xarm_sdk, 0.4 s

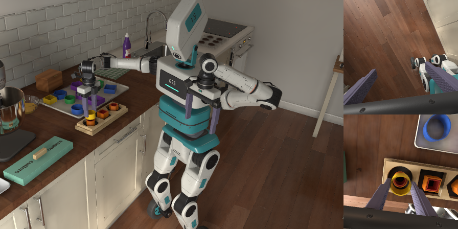R 457 -284 96, -1 0 -100, -94 -35 1, 53. L 320 361 310, 0 0 -100, 0 -100 0, 128. Base. Camera 1234 1130 1017, -61 -62 -50, -74 66 8
right.set_servo_cartesian([457.3, -284.5, 95.6, 179.6, 0.0, -69.8])
right.set_gripper_position(350)
left.set_servo_cartesian([320.4, 360.7, 310.5, -180.0, 0.0, 0.0])
left.set_gripper_position(850)
base.move(0.0, 0.0, 0.0)

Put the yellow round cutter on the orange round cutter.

right.set_servo_cartesian([458.0, -283.8, 90.6, 179.9, 0.1, -69.7])
right.set_gripper_position(297)
left.set_servo_cartesian([320.1, 360.5, 310.6, -180.0, 0.0, 0.0])
